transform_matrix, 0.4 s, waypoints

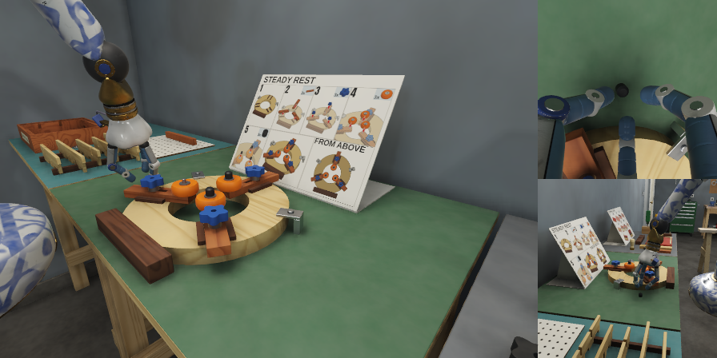R 429 124 53, 19 22 -96, 97 -22 14, 31, tips 0 -24 147, 21 12 147, -20 11 147. Base. Camera 191 -551 279, 65 67 -35, 71 -70 -1
matrix: 0.174 0.966 0.191 0.429 0.951 -0.215 0.223 0.124 0.256 0.143 -0.956 0.053; gripper: 0.031; thumb: 0.000 -0.024 0.147; index: 0.021 0.012 0.147; middle: -0.020 0.011 0.147
base: 0.000 0.000 0.000

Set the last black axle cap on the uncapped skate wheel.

matrix: 0.180 0.965 0.188 0.439 0.951 -0.220 0.218 0.134 0.252 0.140 -0.957 0.023; thumb: 0.000 -0.023 0.147; index: 0.020 0.011 0.147
